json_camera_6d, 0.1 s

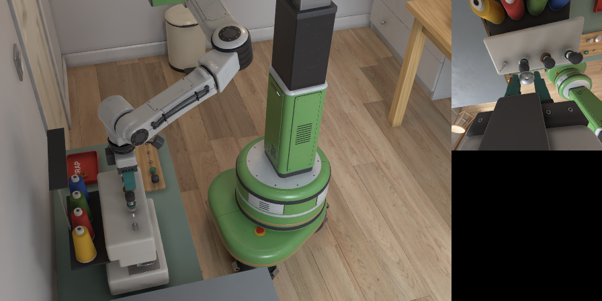R -254 78 1468, 0 72 69, -25 -67 70, 31. Base. Camera 2128, 0 -73 -69
{"arm": {"position": [-0.254, 0.078, 1.468], "rotation": [-0.969, 0.171, -0.181, -0.249, -0.669, 0.700], "gripper": 0.031}, "base": [0.000, 0.000, 0.000]}

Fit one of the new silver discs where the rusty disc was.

{"arm": {"position": [-0.246, 0.110, 1.436], "rotation": [-0.968, 0.170, -0.183, -0.250, -0.664, 0.705], "gripper": 0.025}, "base": [0.000, 0.000, 0.000]}
